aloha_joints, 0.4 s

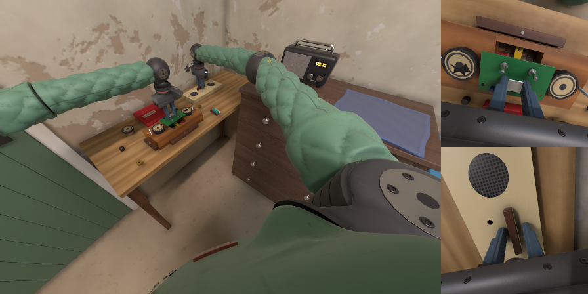R joints 89 27 -100 39 -82 82 -101, 1075 -396 39, 0 0 -100, 93 38 0, 28. L joints 89 17 -92 92 89 -88 97, 777 -112 94, 0 1 -100, -38 93 1, 23. Torso joints 588. Base. Head -28 49. Camera 136 -41 543, 57 -31 -76, -48 -88 0
[1.562, 0.291, -1.605, 1.601, 1.548, -1.535, 1.697, 0.21, 1.553, 0.472, -1.750, 0.677, -1.435, 1.428, -1.761, 0.26, 0.588, 0.000, 0.000, 0.000, -0.497, 0.848]

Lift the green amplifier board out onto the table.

[1.610, 0.430, -1.575, 1.739, 1.598, -1.571, 1.695, 0.00, 1.619, 0.538, -1.778, 0.867, -1.425, 1.450, -1.778, 0.23, 0.587, 0.000, 0.000, 0.000, -0.496, 0.848]
